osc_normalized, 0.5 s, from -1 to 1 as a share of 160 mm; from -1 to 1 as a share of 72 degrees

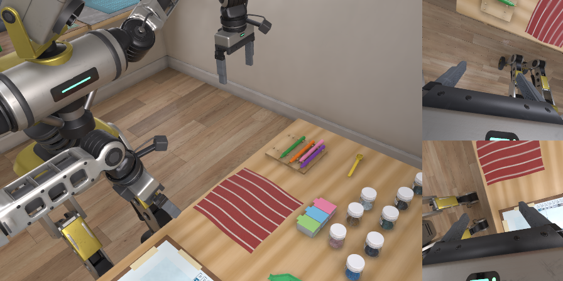R 339 -16 125, 3 39 -92, 99 -14 -3, 110. L 255 390 224, 0 0 -100, 0 -100 0, 110. Base. Camera 828 -339 727, -54 56 -63, 77 64 -9

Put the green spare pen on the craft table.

[0.018, -0.023, -0.014, -0.011, -0.015, 0.009, -1.00, 0.000, 0.000, 0.000, 0.000, 0.000, 0.000, -1.00, 0.000, 0.000, 0.000]
